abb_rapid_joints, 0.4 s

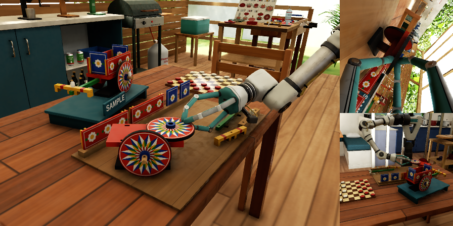R joints 62 77 -114 106 16 45 28, 442 -170 103, 26 95 -17, 5 16 99, 3, tips 0 -12 199, 4 5 199, -4 5 199. Torso joints 333. Base. Camera 80 358 410, 57 -72 -41, -78 -63 2
MoveAbsJ [61.8,76.9,-114.2,106.3,16.3,45.5,27.7], vmax, fine, tool0;
g_MoveTo 3.4;
Set_thumb [0.0,-11.7,198.6];
Set_index [3.9,4.8,199.4];
Set_middle [-4.2,4.8,198.8];
Set_torso [333.4];
Set_base [0.0,0.0,0.0];

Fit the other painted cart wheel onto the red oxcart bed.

MoveAbsJ [64.6,80.0,-113.3,109.6,11.5,42.6,29.5], vmax, fine, tool0;
g_MoveTo 13.0;
Set_thumb [0.0,3.7,192.6];
Set_index [-15.7,-9.3,189.2];
Set_middle [14.4,-9.1,188.8];
Set_base [0.1,0.2,0.0];
